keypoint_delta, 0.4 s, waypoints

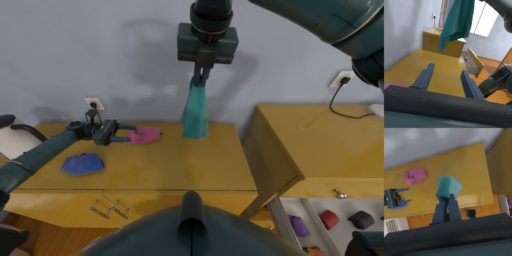R 22 142 334, -7 93 37, 100 7 1, 7. L -257 383 377, 100 9 1, 1 0 -100, 59. Base. Head 0 43. Camera 798, 0 68 73, 100 0 0

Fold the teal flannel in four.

R500501500495499501504499501 L550470470500500512500500488 B500500500 E500500
